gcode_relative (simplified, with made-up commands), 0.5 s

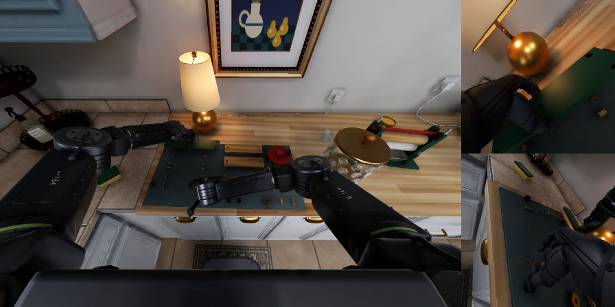R 390 141 42, 0 0 -100, 73 68 0, 15, tips 14 20 90, 14 59 91, 5 37 63, -8 33 56, -18 33 51. L 670 203 60, 0 0 -100, -100 5 0, 55, tips 12 -5 104, 20 -72 105, 6 -72 105, -9 -36 47, -18 -35 43. Base. Head 0 52. Camera 132 2 663, 61 0 -79, 0 -100 0

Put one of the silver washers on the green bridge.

T1 G91 G1 X0.9 Y0.0 Z-7.6 A0.0 B0.0 C0.0 S15.9
T2 G91 G1 X0.0 Y0.0 Z0.0 A0.0 B0.0 C0.0 S39.8
